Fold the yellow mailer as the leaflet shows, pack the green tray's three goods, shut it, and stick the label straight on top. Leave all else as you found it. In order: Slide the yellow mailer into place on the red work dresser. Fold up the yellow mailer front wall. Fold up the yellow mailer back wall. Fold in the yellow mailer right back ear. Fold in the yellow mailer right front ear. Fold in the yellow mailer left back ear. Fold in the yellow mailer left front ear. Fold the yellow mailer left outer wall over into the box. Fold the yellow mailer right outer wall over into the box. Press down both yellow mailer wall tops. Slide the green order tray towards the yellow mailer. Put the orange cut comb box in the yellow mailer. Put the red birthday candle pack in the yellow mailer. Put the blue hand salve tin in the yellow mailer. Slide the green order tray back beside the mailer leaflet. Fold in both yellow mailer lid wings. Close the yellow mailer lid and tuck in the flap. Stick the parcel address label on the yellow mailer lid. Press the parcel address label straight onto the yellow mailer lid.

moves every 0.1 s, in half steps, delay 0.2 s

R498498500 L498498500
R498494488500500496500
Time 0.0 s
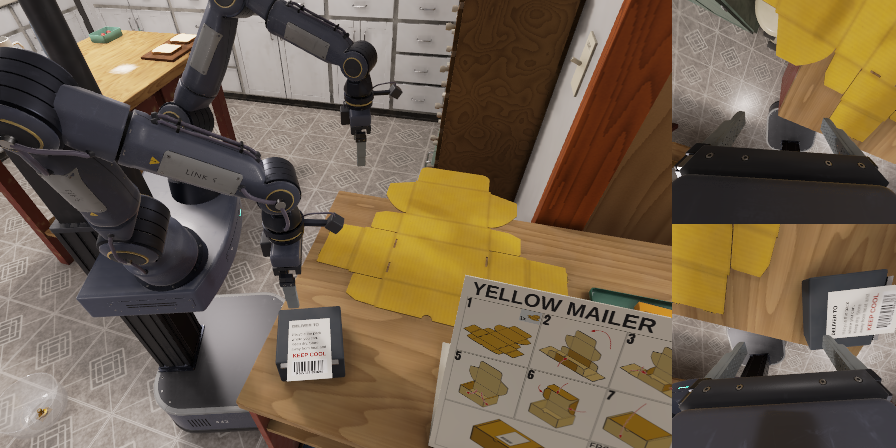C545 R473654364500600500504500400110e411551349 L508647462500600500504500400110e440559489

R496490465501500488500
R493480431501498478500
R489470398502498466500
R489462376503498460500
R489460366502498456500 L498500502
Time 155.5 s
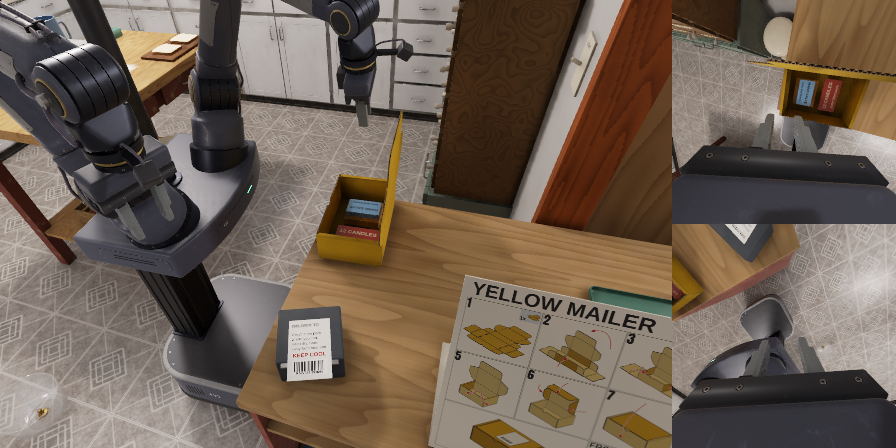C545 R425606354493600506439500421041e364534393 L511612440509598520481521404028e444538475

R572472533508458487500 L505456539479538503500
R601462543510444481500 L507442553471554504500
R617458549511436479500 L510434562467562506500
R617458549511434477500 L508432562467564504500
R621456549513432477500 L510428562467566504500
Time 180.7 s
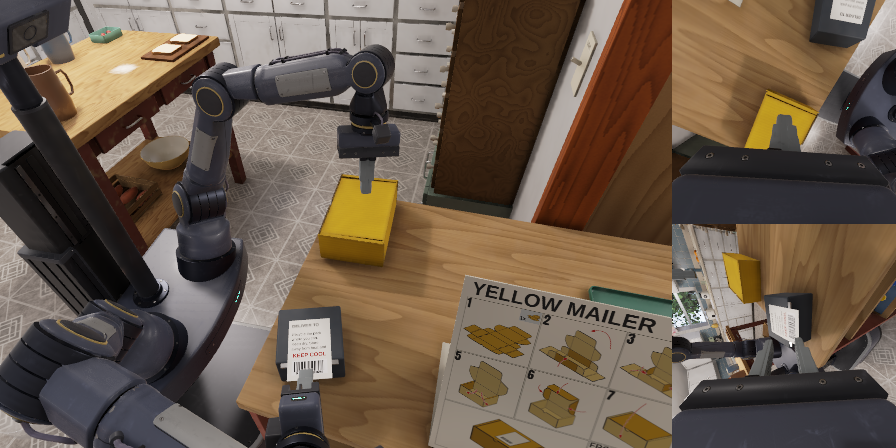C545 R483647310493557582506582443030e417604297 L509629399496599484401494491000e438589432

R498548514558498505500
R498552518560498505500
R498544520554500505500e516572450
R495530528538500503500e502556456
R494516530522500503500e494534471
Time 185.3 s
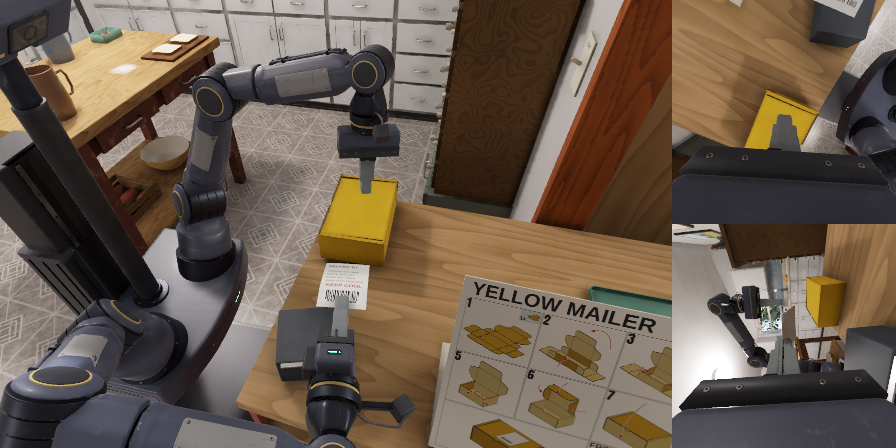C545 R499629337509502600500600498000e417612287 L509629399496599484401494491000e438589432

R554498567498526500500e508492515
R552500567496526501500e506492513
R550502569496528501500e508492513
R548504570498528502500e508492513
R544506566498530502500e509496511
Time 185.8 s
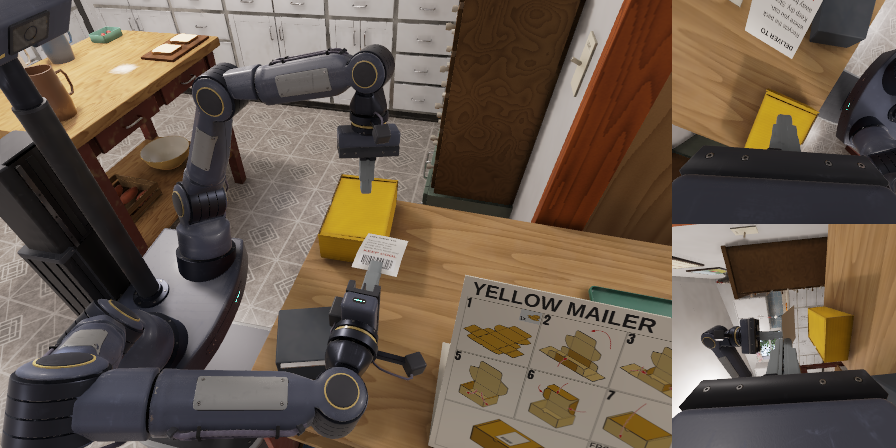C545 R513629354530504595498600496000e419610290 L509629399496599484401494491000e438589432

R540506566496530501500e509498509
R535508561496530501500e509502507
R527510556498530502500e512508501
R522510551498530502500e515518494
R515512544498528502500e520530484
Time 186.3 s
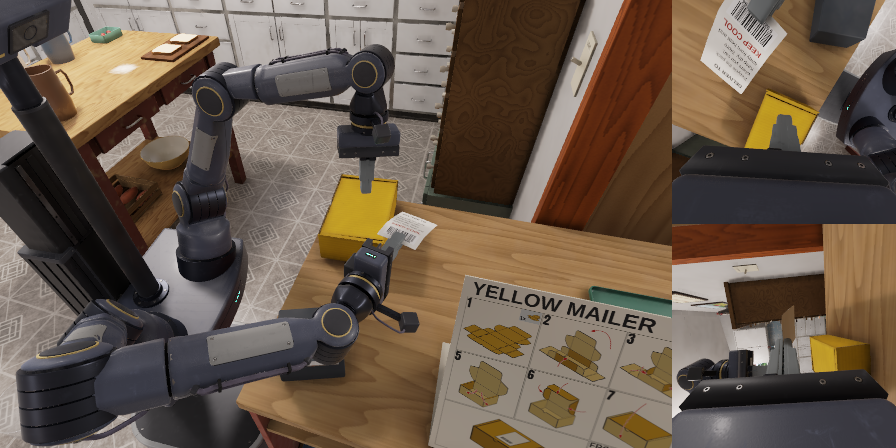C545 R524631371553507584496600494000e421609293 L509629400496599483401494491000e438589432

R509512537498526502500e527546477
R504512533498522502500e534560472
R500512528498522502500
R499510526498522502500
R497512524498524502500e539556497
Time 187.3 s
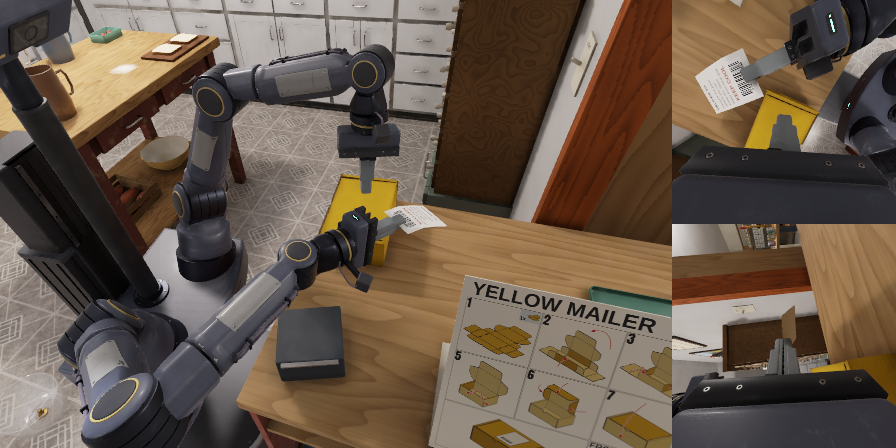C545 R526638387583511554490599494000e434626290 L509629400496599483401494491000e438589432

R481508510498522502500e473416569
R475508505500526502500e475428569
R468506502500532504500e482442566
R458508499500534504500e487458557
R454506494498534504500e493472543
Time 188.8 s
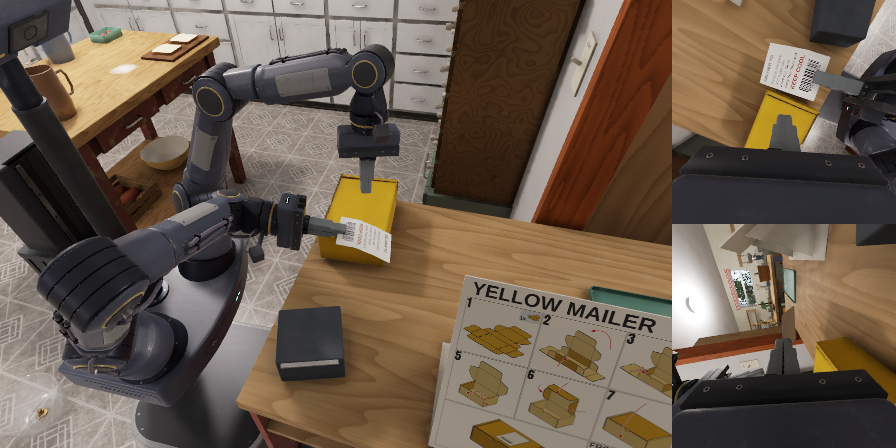C545 R498639381598518489482598503000e423595319 L509629400496599483401494491000e438589432

R477492489500508500500e496498501
R483494492500506500500e498498500
hold
hold
R498498500
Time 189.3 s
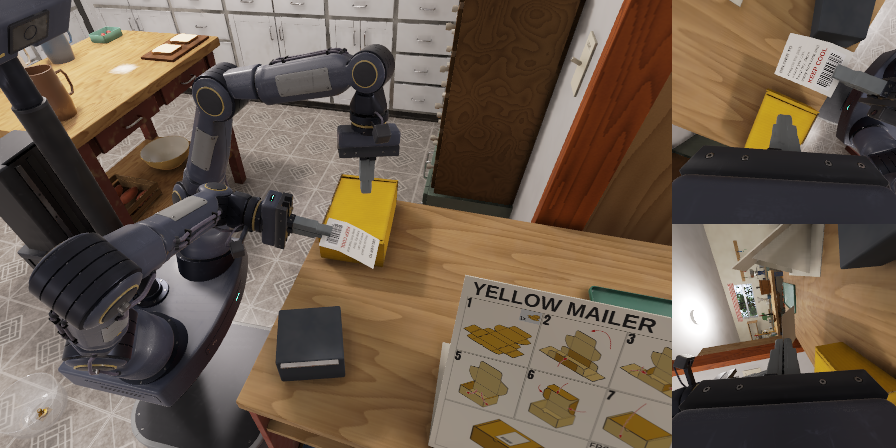C545 R491637378596519481481598504000e421594320 L509629400496599483401494491000e439589432

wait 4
R498500498
hold
hold
hold
B500502500
B500510500
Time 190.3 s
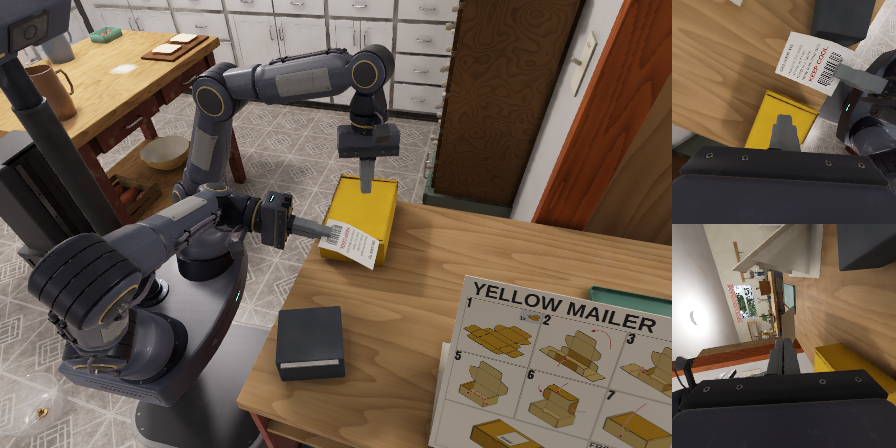C545 R491637378596519481481598504000e421594320 L509629400496599483401494491000e438589432

R498498502 B499524500
B498539499
B497551499
B497557499
B498560499
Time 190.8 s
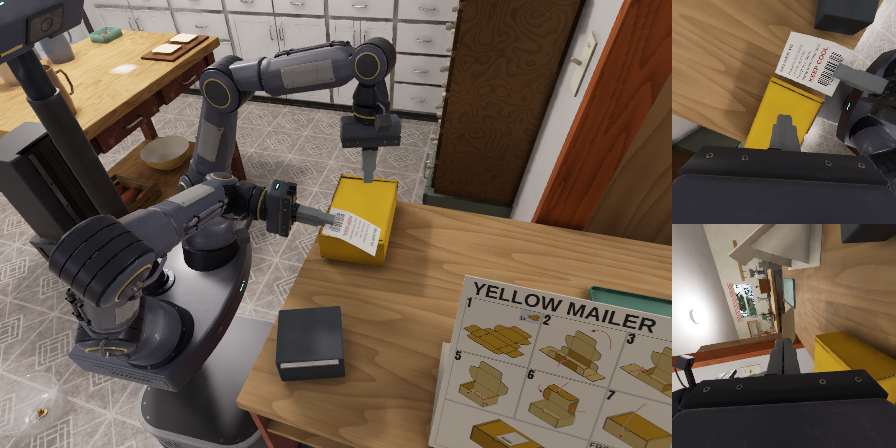C545 R493637389596519481481598504000e422594329 L511629411496599484401494491000e440589441

B498557499
B498548500
B498537500
B499523500
hold
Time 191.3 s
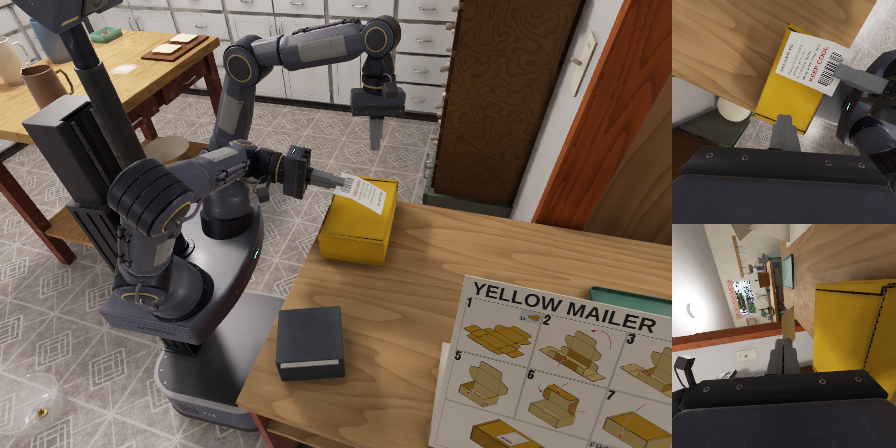C545 R498637418596519480481598504000e427594357 L516629439496598483401494491000e445589469

R497498494
hold
hold
hold
hold
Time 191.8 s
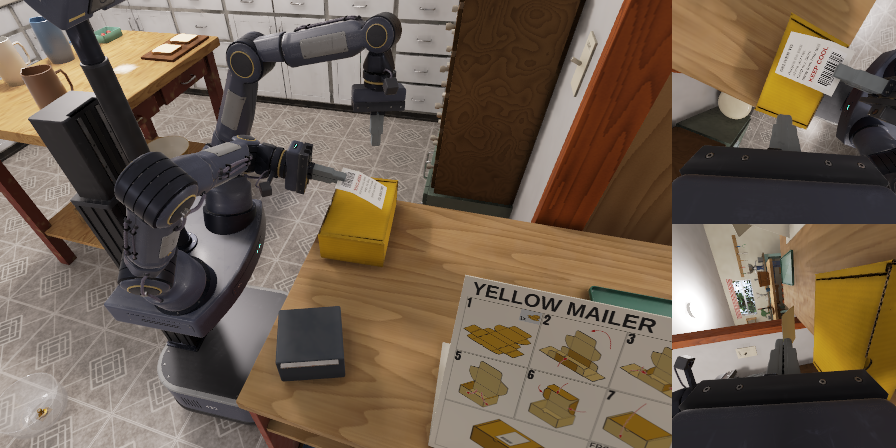C545 R499637420596519480481598504000e428594362 L516629442496599484401494491000e446589475

hold
R498506500 L497504494
R498516502 L498512484502500498500
R498528502500500502500 L498522469506500499500
R496538501501500504500 L497528461508500497500
R496544501 L496534455508498497500
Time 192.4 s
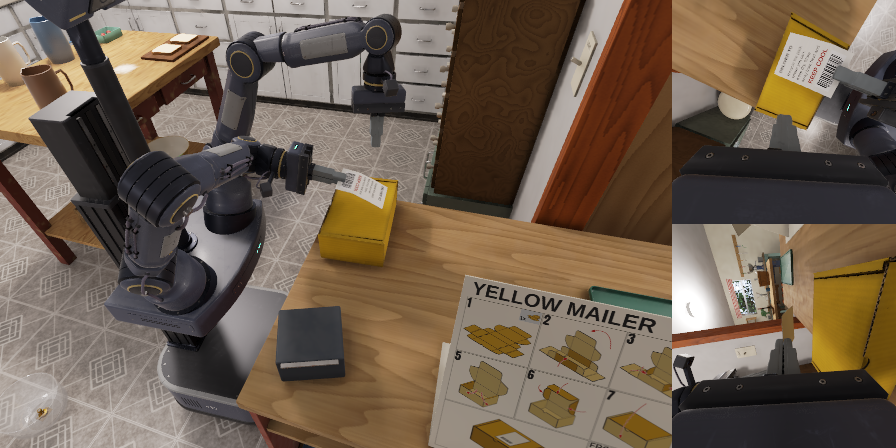C545 R499638421596519480482598504000e429594363 L516630441496599484401494491000e446589474

R496544501502500502500 L496534455508498497500
R496542501501500504500 L496534453508500497500
R494538503501500504500 L496534453508500497500
R492534503500500504500 L496534453508498497500
R492530503500500504500 L495534457508498499500
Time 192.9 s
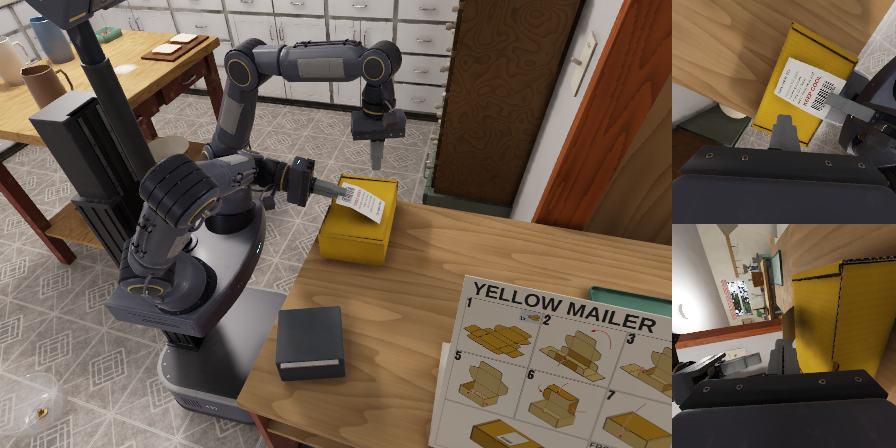C545 R498650421595522480478597506000e435597365 L516639430498600492401497490000e446590467

R492522501501500504500 L497536461508500499500
R494514501 L496540467506500497500
L497544479504500499500
R498500502 L497548490
L500544498
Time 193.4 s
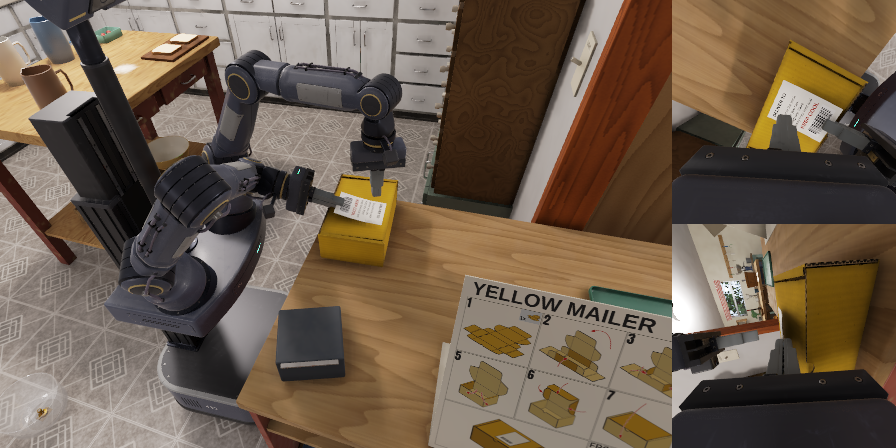C545 R497657421595526481475597506000e439599367 L516649419500600499401500489000e448593458

L498540500
L498528502e497502492
L498520502
R498500500 L498510500
R498500500500500500512 L498510500
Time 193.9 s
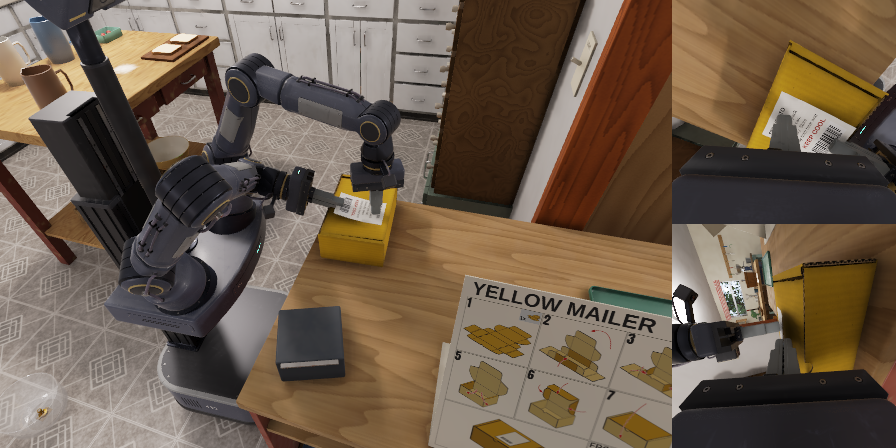C545 R497657422595526481475597506000e439599368 L516660417499600500401499489000e448594456

hold
hold
hold
R496498501
R490496503500500502500
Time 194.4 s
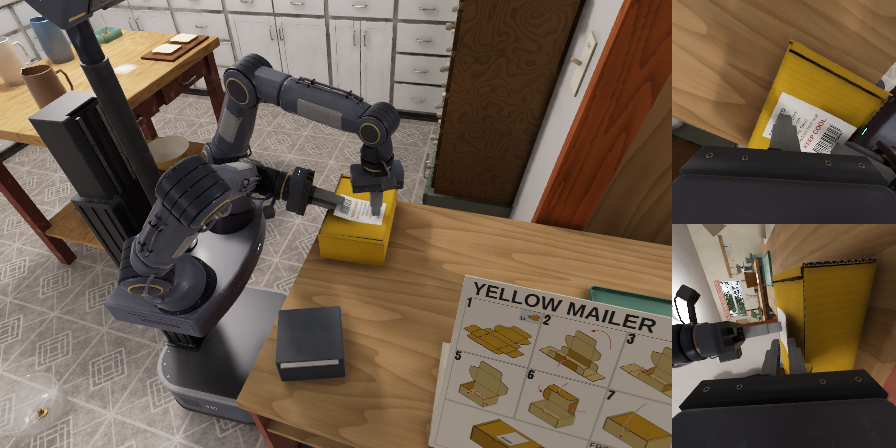C545 R497657422595526481475597506012e439599368 L516661417500600500401500489000e448594456

R481492504e496498498
R471488504501500504500
R462484499501500506500
R458480483503500510500
R458480465504500515500 L496508500
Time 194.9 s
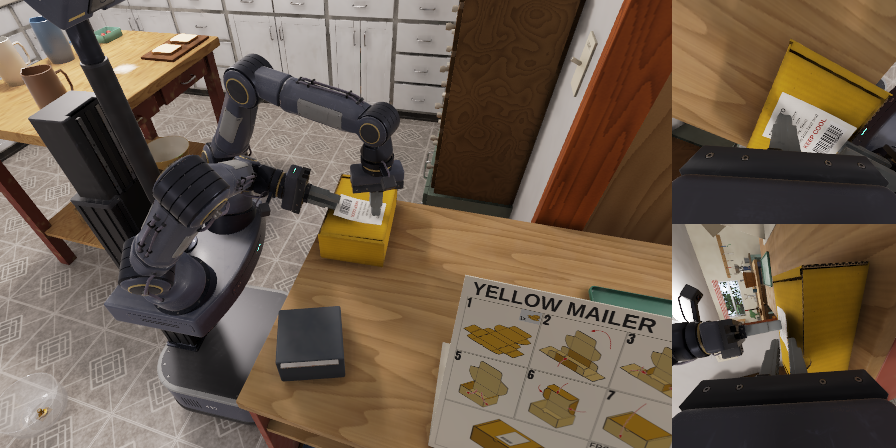C545 R493656422594528481473596507012e438599367 L516661417500600500401500489000e448594456

R460480447504500517500 L494500501
R461480441504500517500 L488490502
R468482450504502515500e395478455 L471486506
R476486467503500508500e423486474 L458488511
R490494487500500504500e461492489 L458498513
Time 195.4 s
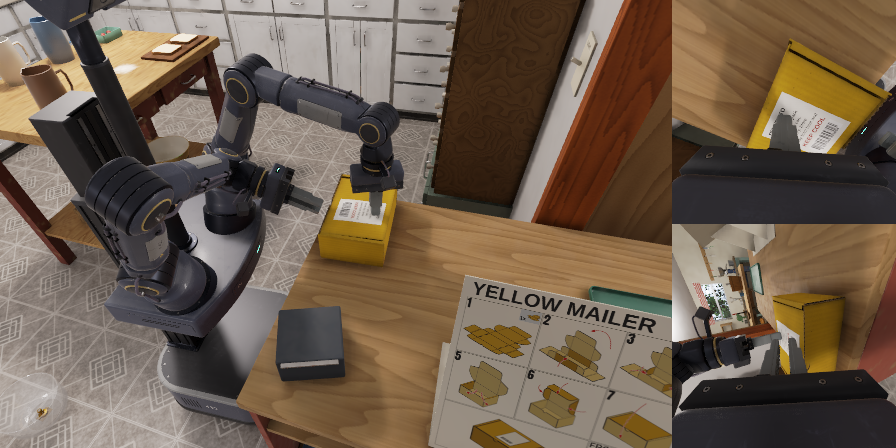C545 R483651412590540482462592509012e417591355 L515660417500600500401500489000e447594456

R497498496500500502500e488496499 L463504509
L477510507
L492514503
R498500502 L498512502
L498508500
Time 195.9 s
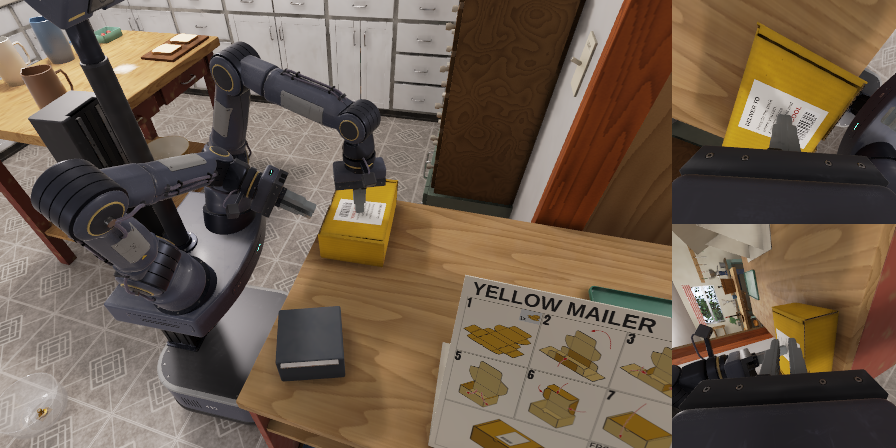C545 R480649408588544482457590511012e406589352 L506660419500600500401500489000e440589460

L498510500
L498508500
L494498501
L490490503
L473486507
L461490509
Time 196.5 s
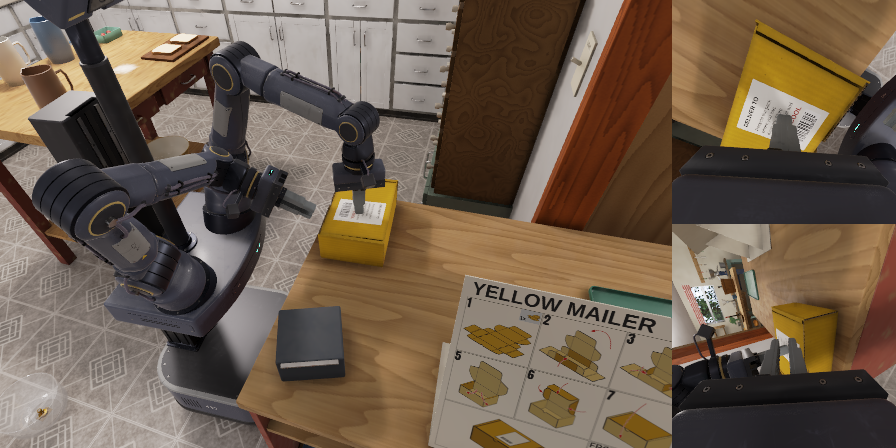C545 R480650408588544482457590511012e407589352 L506661420500600500401500489000e440589461

L456498511
L465504510
L479510507
L492514503
L498512500
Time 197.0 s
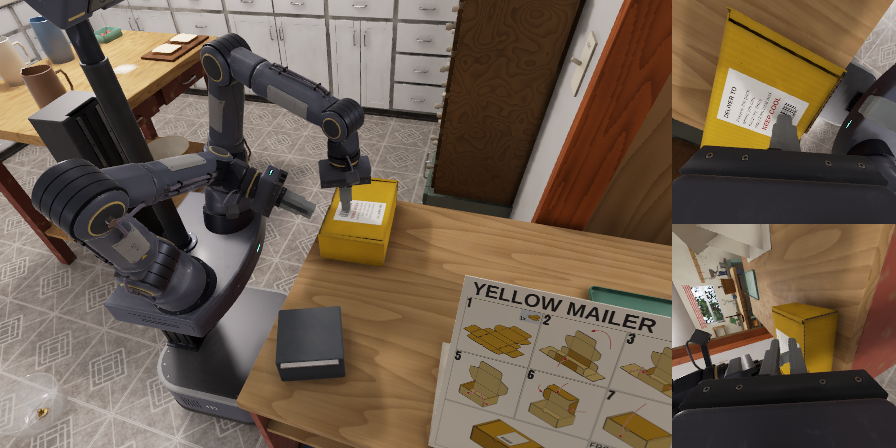C545 R480649408588544482457590511012e406589352 L498660421500600500401500489000e435586466

L498508500
hold
hold
hold
R496492487501500506540 L498490502
R491484473502500514540 L498472504500500500540
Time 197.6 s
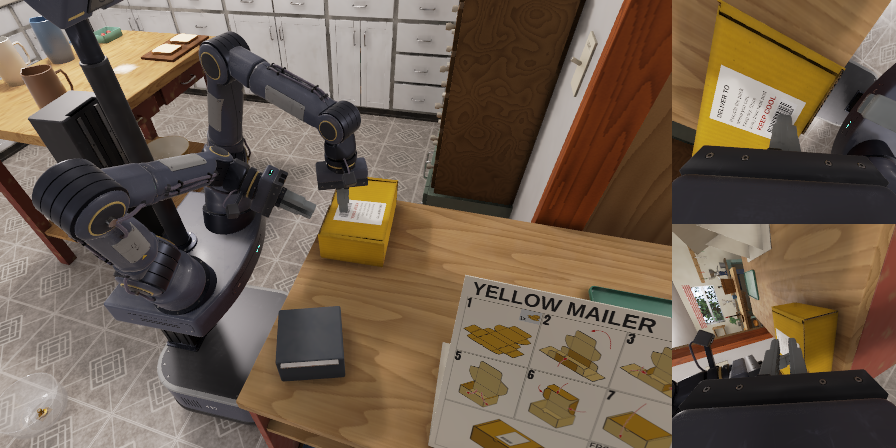C545 R480650408588544482457590511012e407589352 L497661422500600500401500489000e434585466

R487476460505500523540 L498454516500496498540
R485472456506500529540 L496446532500492498540
R486466454506500529534e357490579 L498444550500490498540
R484458448510500533500 L498446578498484498540
R485460446512498536500 L499446601498478498527e469488569
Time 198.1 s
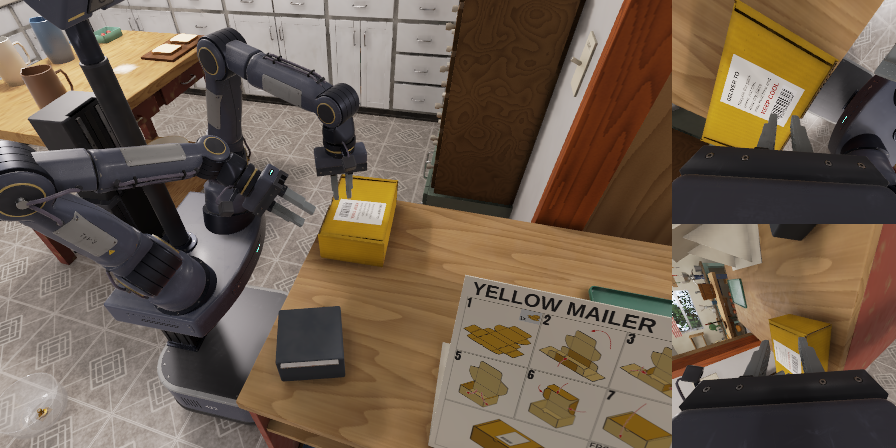C545 R478645398579559483442580514048e379585359 L496652426501600500401501486026e433584470

R486468454508498529500 L496444616498476498500e466490576
R488482470503498521500 L495444618499474496500
R494492487 L496446614499476496500
R497498496 L497450606500478498500
L498462580500484498500
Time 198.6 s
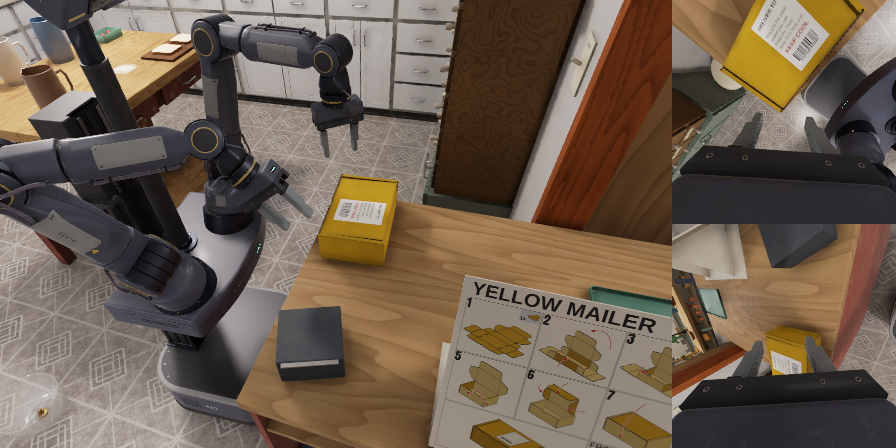C545 R475637387562577489425563518060e366586365 L496638453504600498406503466060e425582488

L498476552500488498500
L497488524
L499496506502498500500
hold
hold
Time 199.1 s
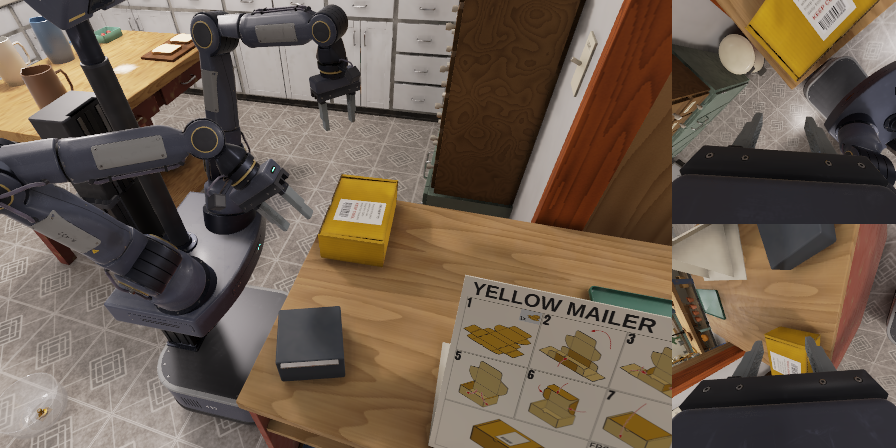C545 R475637387562577488425563518060e366586364 L495631469505600498410504456060e421583500

hold
hold
hold
hold
hold
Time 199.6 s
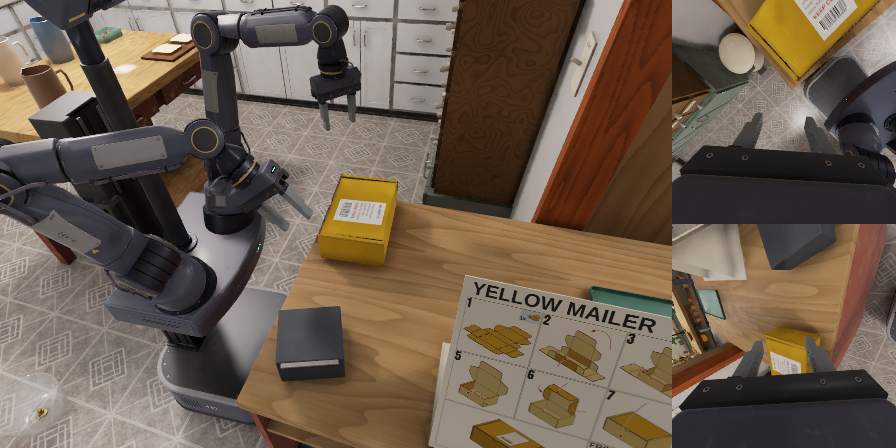C545 R475637387562577488425563518060e366586364 L496631468505600499410504456060e421582499

hold
hold
hold
hold
hold
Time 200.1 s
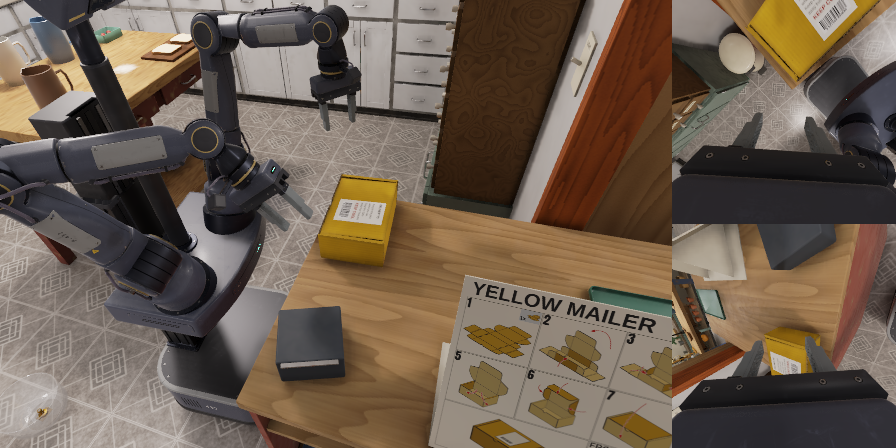C545 R475637387562577488425563518060e366586364 L496631468505600499410504456060e421582499

done
